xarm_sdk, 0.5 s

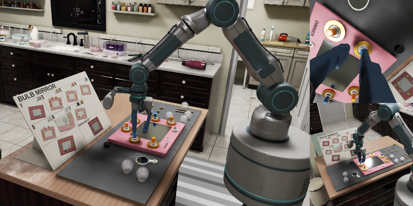R 424 398 90, 1 1 -100, 74 67 1, 27. Base. Camera -321 1061 609, 65 -67 -37, -70 -71 6
arm.set_servo_cartesian([424.1, 398.3, 89.7, 179.3, 0.1, 132.2])
arm.set_gripper_position(255)
base.move(0.0, 0.0, 0.0)

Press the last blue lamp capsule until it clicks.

arm.set_servo_cartesian([422.6, 397.0, 67.4, 179.5, 0.1, 132.2])
base.move(0.0, -0.1, 0.0)
